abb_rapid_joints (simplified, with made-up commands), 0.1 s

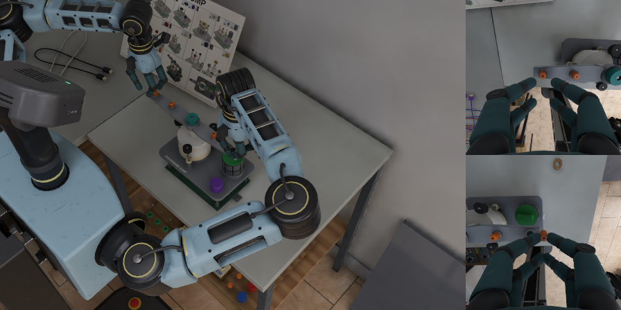R joints 107 35 -96 103 -76 91 -22, 448 -100 244, 1 0 -100, -2 -100 0, 5, tips 19 -10 130, 19 12 130, -19 5 130, -19 -4 130. L joints 116 53 -104 110 -73 91 -34, 440 207 257, 0 0 -100, 2 -100 0, 20, tips 19 19 131, 19 -18 131, -19 -18 131, -19 18 131. Torso joints 750. Base. Camera -98 -599 1230, 43 40 -81, 68 -73 0
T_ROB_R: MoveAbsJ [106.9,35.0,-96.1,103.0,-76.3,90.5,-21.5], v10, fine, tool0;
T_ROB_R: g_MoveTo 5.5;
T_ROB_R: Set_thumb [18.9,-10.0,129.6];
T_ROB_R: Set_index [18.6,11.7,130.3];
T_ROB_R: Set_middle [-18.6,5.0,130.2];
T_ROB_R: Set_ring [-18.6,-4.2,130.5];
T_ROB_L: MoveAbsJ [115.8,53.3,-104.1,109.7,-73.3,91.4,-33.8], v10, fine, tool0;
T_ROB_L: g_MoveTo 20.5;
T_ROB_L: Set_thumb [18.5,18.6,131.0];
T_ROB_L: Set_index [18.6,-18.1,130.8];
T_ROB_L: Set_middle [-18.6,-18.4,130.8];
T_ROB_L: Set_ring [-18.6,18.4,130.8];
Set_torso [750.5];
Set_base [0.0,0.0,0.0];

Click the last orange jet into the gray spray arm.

T_ROB_R: MoveAbsJ [106.8,31.9,-95.3,104.5,-75.4,90.0,-17.6], v200, fine, tool0;
T_ROB_R: g_MoveTo 0.0;
T_ROB_R: Set_thumb [18.8,15.8,113.9];
T_ROB_R: Set_index [18.6,-27.2,100.6];
T_ROB_R: Set_middle [-18.6,-31.5,99.0];
T_ROB_R: Set_ring [-18.6,33.6,97.4];
T_ROB_L: g_MoveTo 20.6;
T_ROB_L: Set_thumb [18.5,17.8,131.2];
T_ROB_L: Set_index [18.6,-18.0,130.8];
T_ROB_L: Set_middle [-18.6,-17.9,130.8];
T_ROB_L: Set_ring [-18.6,17.9,130.7];
Set_base [0.3,0.0,0.0];
